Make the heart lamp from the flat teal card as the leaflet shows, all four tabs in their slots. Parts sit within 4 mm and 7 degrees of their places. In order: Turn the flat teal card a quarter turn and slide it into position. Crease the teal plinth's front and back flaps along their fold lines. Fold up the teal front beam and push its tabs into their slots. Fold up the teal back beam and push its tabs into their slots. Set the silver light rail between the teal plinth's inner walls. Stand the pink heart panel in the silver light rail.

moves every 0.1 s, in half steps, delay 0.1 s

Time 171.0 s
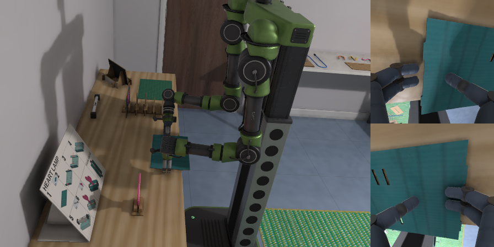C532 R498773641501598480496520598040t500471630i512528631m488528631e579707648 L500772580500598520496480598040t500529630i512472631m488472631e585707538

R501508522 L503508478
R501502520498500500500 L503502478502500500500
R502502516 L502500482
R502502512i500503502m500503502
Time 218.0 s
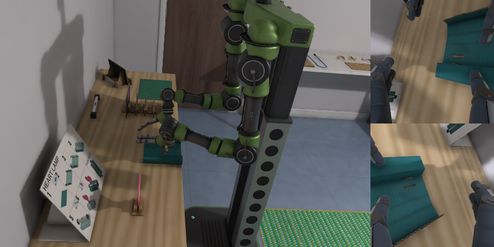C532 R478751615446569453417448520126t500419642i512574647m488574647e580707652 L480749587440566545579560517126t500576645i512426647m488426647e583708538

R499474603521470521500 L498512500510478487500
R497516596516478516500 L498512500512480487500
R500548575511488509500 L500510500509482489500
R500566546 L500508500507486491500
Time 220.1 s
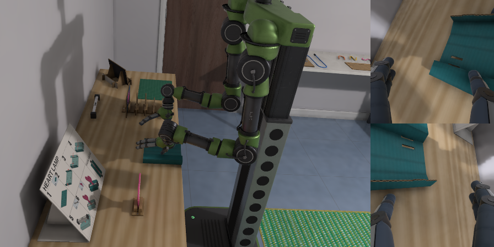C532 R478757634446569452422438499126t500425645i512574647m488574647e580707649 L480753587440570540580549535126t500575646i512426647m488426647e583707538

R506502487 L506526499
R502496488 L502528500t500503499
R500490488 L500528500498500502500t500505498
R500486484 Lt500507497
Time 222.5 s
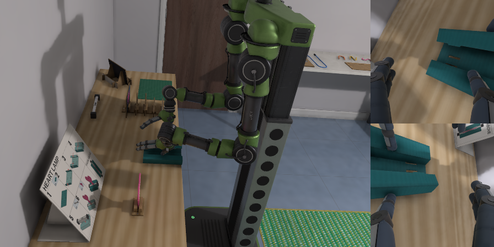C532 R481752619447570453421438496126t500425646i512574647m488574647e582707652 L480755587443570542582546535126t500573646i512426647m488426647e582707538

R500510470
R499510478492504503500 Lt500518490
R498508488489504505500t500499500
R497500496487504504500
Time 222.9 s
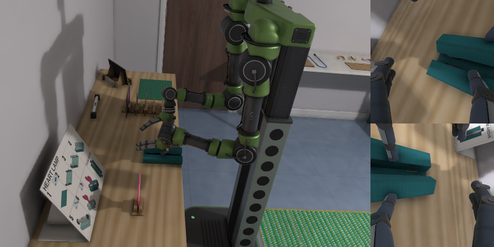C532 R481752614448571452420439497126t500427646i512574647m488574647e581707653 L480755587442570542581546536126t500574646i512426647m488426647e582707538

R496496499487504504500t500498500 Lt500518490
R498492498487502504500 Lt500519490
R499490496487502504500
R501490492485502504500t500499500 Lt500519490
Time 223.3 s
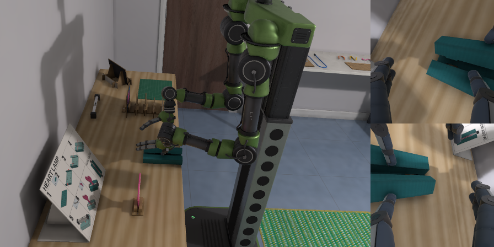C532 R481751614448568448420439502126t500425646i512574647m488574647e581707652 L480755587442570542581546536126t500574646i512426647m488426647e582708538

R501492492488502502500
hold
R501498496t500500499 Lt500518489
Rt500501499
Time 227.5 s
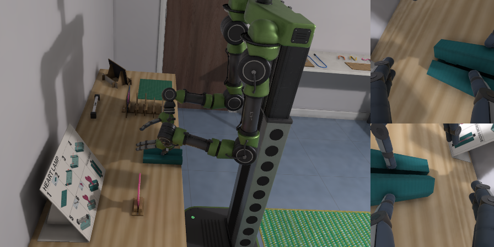C532 R481752614448564444420440506126t500424645i512574647m488574647e582707652 L480755587442570542581546536126t500575645i512426647m488426647e582708538

R497502538505502505500
R495500552
R494490560499500504500
R496478560490500503500
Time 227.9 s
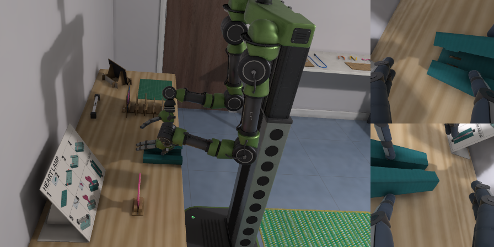C532 R480752619447565445421439505126t500424645i512574647m488574647e582707651 L480755587442570542581546536126t500575645i512426647m488426647e582708538

R498462548482500502500
R500450532474502499500
R501454508472502498500 L512524502
R501468492472500498500
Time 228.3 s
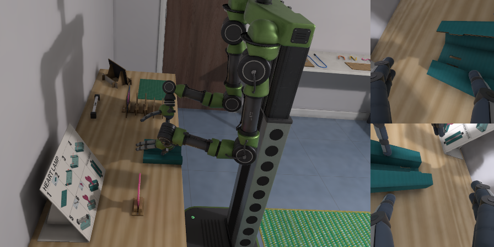C532 R480746627447559439421440511126t500424645i512574647m488574647e581707649 L480755587442570542581546536126t500575645i512426647m488426647e582708538

R502484486480500499500
Lt500518490
hold
R502500500498500500500
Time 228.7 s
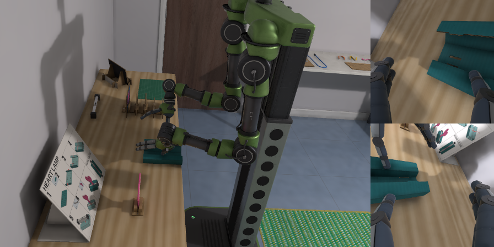C532 R480743625447552433421442518126t500425645i512574647m488574647e580707648 L480755587442570542581546536126t500575645i512426647m488426647e582708538

R502500500
hold
R500502498
R501508492502500500500
R503512490504500501500
R503514492
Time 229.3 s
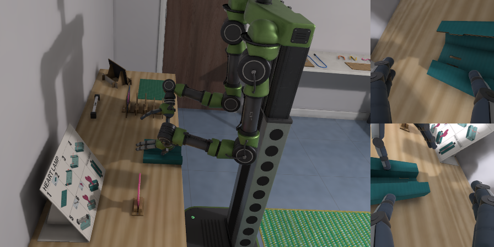C532 R480743624447552433421442518126t500425645i512574647m488574647e580707648 L480755587442570542581546536126t500575645i512426647m488426647e582708538

R503512494
R501508492502500500500 Lt500518491
R502506486508500501500 Lt500517491
R503508478518500500500
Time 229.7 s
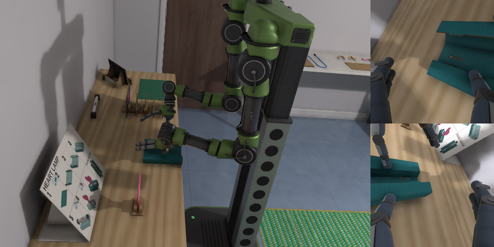C532 R480745623447553434421442517126t500425645i512574647m488574647e581707648 L480755587442570542581546536126t500575645i512426647m488426647e582707538

R503512474528500502500
R502516472534500502500t500499500
R502516472536500505500
R502516472532500504500
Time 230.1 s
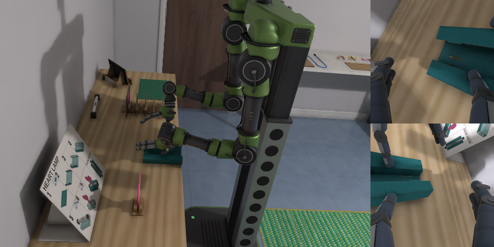C532 R481746619447561441420440509126t500427646i512574647m488574647e582707650 L480755587442570542581546536126t500575646i512426647m488426647e582707538

R501512474526500505500 Lt500518490
R502514484t500499500
R501514494508502501500
hold
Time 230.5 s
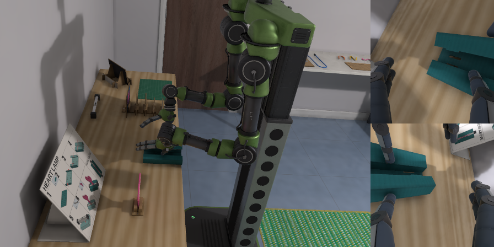C532 R481749615446569451422438499126t500425646i512574647m488574647e582707652 L480755587442570542581546536126t500575646i512426647m488426647e582708538

hold
hold
Rt500499499
hold
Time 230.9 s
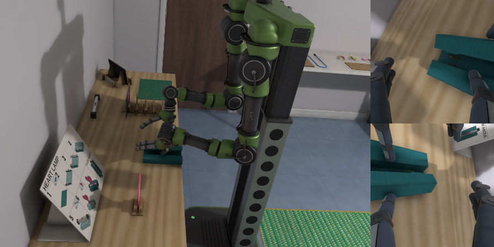C532 R481750616446570452421438499126t500425646i512574647m488574647e582707653 L480755587442570542581546536126t500575646i512426647m488426647e582707538

hold
R501496508
R499488520
R498480530 Lt500518490
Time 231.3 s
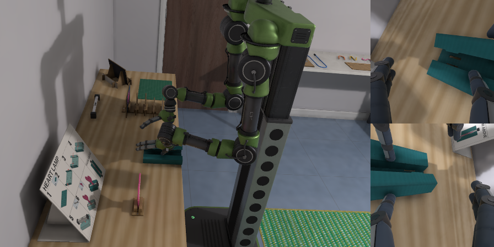C532 R481750616446570452421438499126t500424645i512574647m488574647e582707653 L480755587442570542581546536126t500575646i512426647m488426647e582708538

R497472536t500501500
R499466526t500501500 Lt500518489
R500462512
R501468492
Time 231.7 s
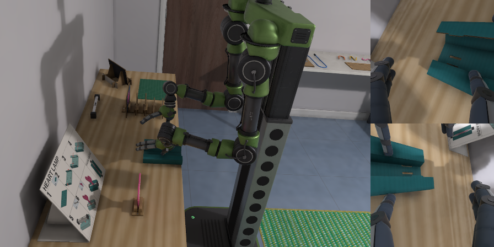C532 R480745621446569452422438499126t500425645i512574647m488574647e582707651 L480755587442570542581546536126t500575646i512426647m488426647e582708538

R503478476
R504492472
R503502478
R502510488
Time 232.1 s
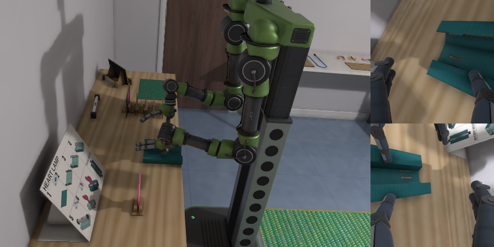C532 R480742617446569452422438499126t500425645i512574647m488574647e581707652 L480755587442570542581546536126t500575645i512426647m488426647e582708538

R502514498
R500516512
R501518524 Lt500518491
R500522534
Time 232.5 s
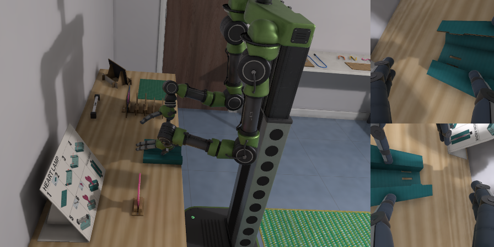C532 R481744617446569452421438499126t500426645i512574647m488574647e582707652 L480755587442570542581546536126t500575645i512426647m488426647e582707538

R499528536
R497530536500500502500t500499500
R498530534t500498500
R498530530
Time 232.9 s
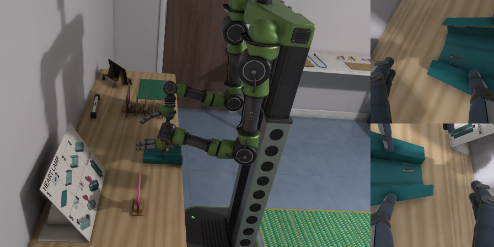C532 R480747623446570452421438499126t500426646i512574647m488574647e582707651 L480754587442570542581546536126t500575646i512426647m488426647e582707538

R499528526
R502522518 Lt500518489
R501512510
R502500502
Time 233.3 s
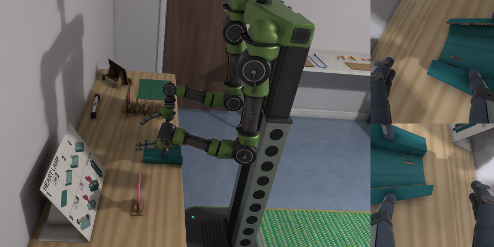C532 R480751627446569452421438499126t500425646i512574647m488574647e582707650 L480755587442570542581546536126t500575646i512426647m488426647e582708538

R501488494
R501480492
R501474494
R501480504
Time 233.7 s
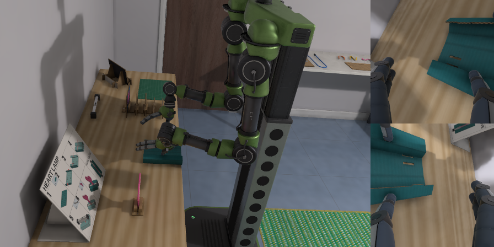C532 R480749626446569452422438499126t500425646i512574647m488574647e582707650 L480755587442570542581546536126t500575645i512426647m488426647e582708538

R500488514t500499499 Lt500517490
R500502516
R500512512t500501500
R501514506
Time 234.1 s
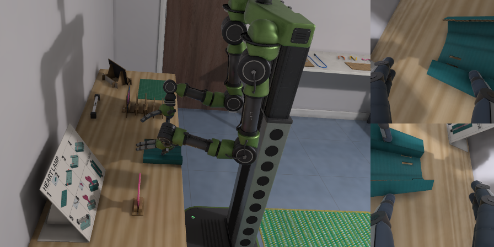C532 R480748628446569452422438499126t500424645i512574647m488574647e582707650 L480755587442570542581546536126t500575645i512426647m488426647e582708538

hold
hold
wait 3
Lt500518491
R500500502
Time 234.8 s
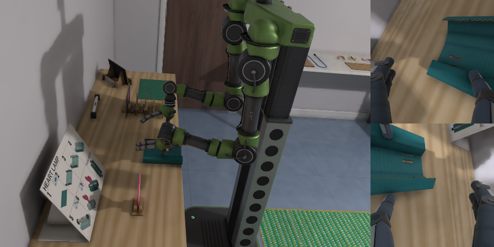C532 R480749628446569452422438499126t500425645i512574647m488574647e582707650 L480755587442570542581546536126t500575645i512426647m488426647e582707538

hold
hold
hold
R499504504
R501510504
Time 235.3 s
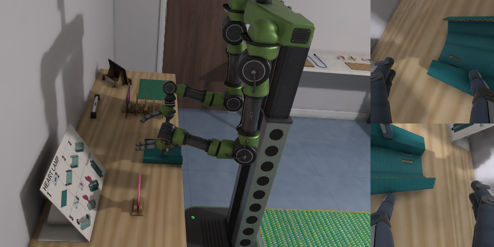C532 R480749629446569452422438499126t500425645i512574647m488574647e582707650 L480755587442570542581546536126t500575646i512426647m488426647e582707538

R502514502
R503514496
R502508486
R503498476
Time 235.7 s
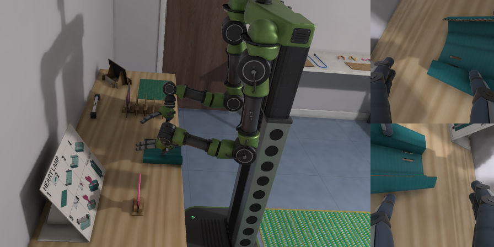C532 R480751629445569452422438499126t500425645i512574647m488574647e582707650 L480755587442570542581546536126t500575646i512426647m488426647e582708538

R503488464 Lt500517491
R504480456
R504480452496500499500
R504482452492500499500 Lt500517490
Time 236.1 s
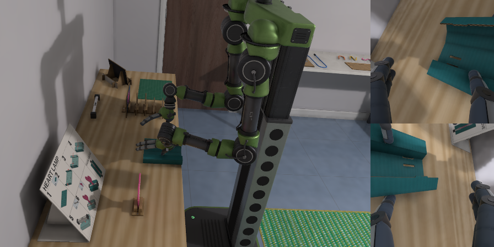C532 R480750624446569452422438499126t500425645i512574647m488574647e583707651 L480755587442570542581546536126t500575646i512426647m488426647e582708538

R502486452486500500500
R502488454484500500500
R503502462482500500500
R503514474484500500500 Lt500517490
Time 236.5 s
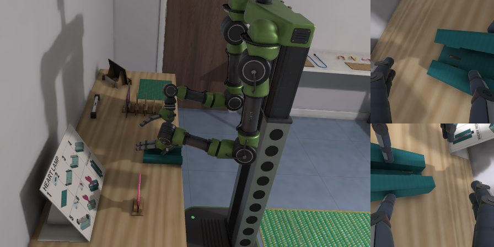C532 R480748616446567449422438502126t500425645i512574647m488574647e582707652 L480755587442570542581546536126t500575646i512426647m488426647e582708538

R502518488
Lt500517490
Lt500517490
Rt500499500
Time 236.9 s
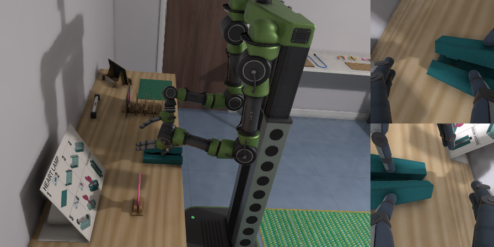C532 R481749613446563444421439506126t500426646i512574647m488574647e583707652 L480755587442570542581546536126t500575645i512426647m488426647e582707538

hold
hold
Rt500498500 Lt500518491
R500506500
R500508498
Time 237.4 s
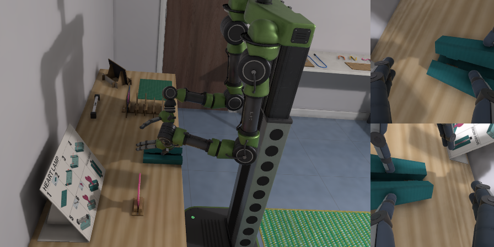C532 R481749613447563444421439506126t500426646i512574647m488574647e582707652 L480755587442570542581546536126t500575645i512426647m488426647e582707538

R500510498t500498499
R500512498
R500512498t500498498
hold
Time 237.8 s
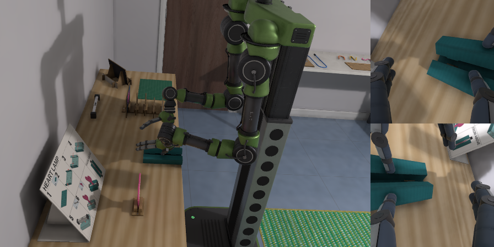C532 R481750612447563444421439507126t500426647i512574647m488574647e582707652 L480755587442570542581546536126t500575645i512426647m488426647e582707538

Rt500497498
hold
hold
R500512500
R500516500t500496498
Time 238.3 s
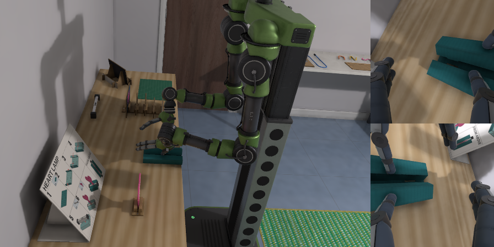C532 R481750612447564444420440507126t500426646i512574647m488574647e582707652 L480755587442570542581546536126t500575645i512426647m488426647e582707538

hold
hold
Rt500495498
R500510502
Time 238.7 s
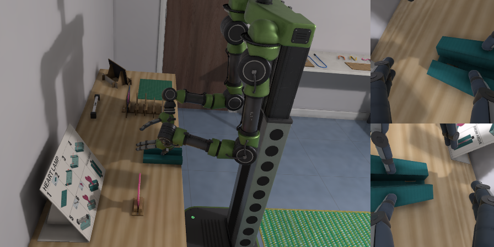C532 R481751611447564444420440507126t500426646i512574647m488574647e582707652 L480755587442570542581546536126t500575645i512426647m488426647e582707538

hold
Rt500495498
hold
Rt500494498
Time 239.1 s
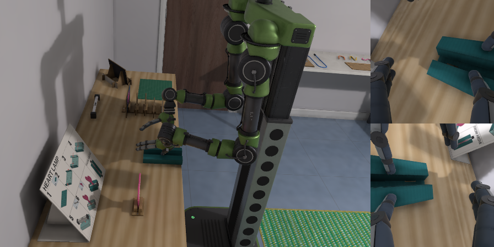C532 R481751611447563444420440507126t500426646i512574647m488574647e582707652 L480755587442570542581546536126t500575645i512426647m488426647e582707538

R501512506
R501514508
R501514510
hold
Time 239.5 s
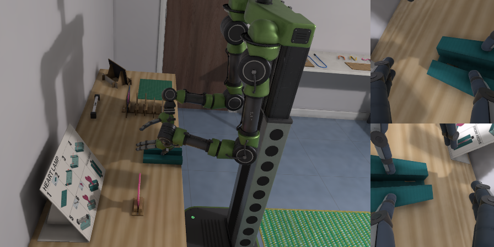C532 R481751612447563444420440507126t500426646i512574647m488574647e582707652 L480755587442570542581546536126t500575645i512426647m488426647e582707538

hold
R501510506t500494497
hold
hold
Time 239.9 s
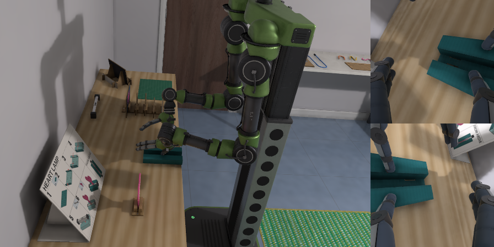C532 R481752612447563444420440507126t500425646i512574647m488574647e582707652 L480755587442570542581546536126t500575645i512426647m488426647e582707538

hold
Rt500494497
hold
R502510500
R503510496
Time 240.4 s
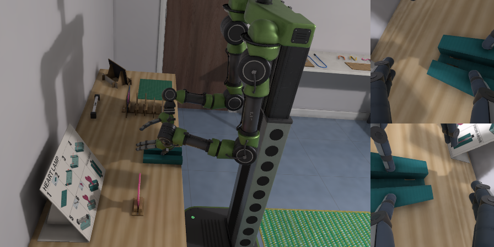C532 R481752612447563444421440507126t500425646i512574647m488574647e582707652 L480755587442570542581546536126t500575645i512426647m488426647e582707538

R503512494
R503514494
R501516494
R501520494t500493497
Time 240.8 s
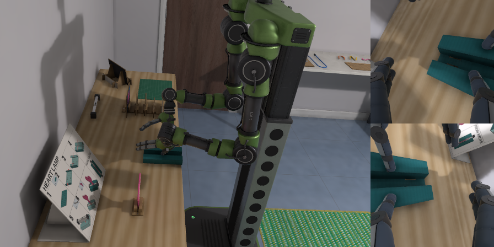C532 R481752612447564444420440506126t500426646i512574647m488574647e582707652 L480755587442570542581546536126t500575645i512426647m488426647e582707538

hold
hold
Rt500492496
hold
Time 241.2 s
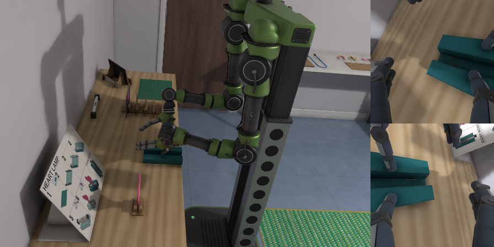C532 R481752612448565444420441505126t500426646i512574647m488574647e581707652 L480755587442570542581546536126t500575646i512426647m488426647e582707538

Rt500491496
hold
Rt500498500
hold
Rt500498499 Lt500519490
hold
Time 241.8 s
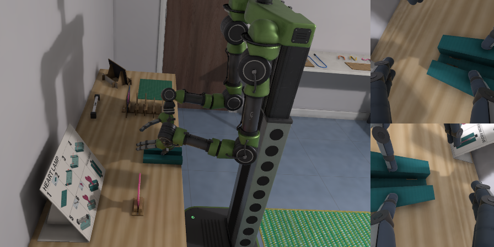C532 R481752612449565444419441505126t500428647i512574647m488574647e581707652 L480755587442570542581546536126t500575646i512426647m488426647e582707538

R499518496
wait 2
Rt500495498
hold
R499514496t500502499i500494500m500494500 L510522501
R499504496t500509499i500488500m500488500 L510512501
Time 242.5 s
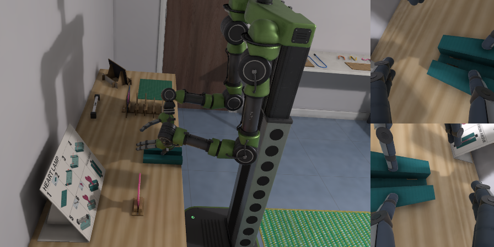C532 R481752612449565444419441505126t500429647i512574647m488573647e581707652 L480754587442570542581546536126t500575646i512426647m488426647e582707538

R497488496t500509499i500489499m500490499 L510498501t500519489
R497466496t500510499i500490499m500491499 L508478501t500518489
R500450502499506504500t500510499i500489499m500490499 L509464495493500505500t500511492
R495452509500516500500t500511500i500488500m500489500 L511458477494494501500t500495503
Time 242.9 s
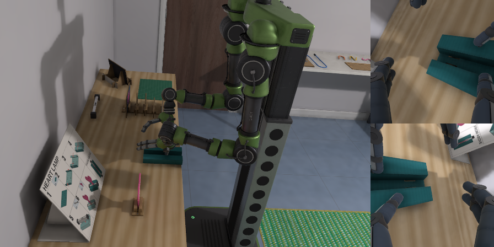C532 R481750611447564444421439506102t500440646i512559647m488559647e582707652 L481753587442570541581547535126t500592637i512426647m488426647e583708538

R485458518499532494500t500512500i500488500m500488500 L519468450490488497500t500485508
R474458529499550490500t500512500i500487500m500488500 L527478419487482492500t500485509
R467454536500564486500t500512500i500488500m500488500 L532486395485478492500t500490505
R462450541502572484500t500512500i500488500m500488500 L538494382485476490500t500495502
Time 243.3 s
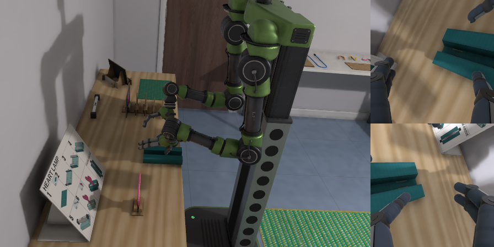C532 R478742615440566455421442521073t500455645i512544646m488545647e583707652 L484748579441574533580547538126t500578644i512426647m488426647e586707538

R460448543500574484500t500512500i500489500m500488500 L538500380485478490500
R456450547498574484500t500505500i500496500m500496500 L537506390485480490500
R453456550496574483500t500501500m500499500 L531512403487482492500
R446462555494574483500t500505499i500497499m500496499 L524518424489482492500
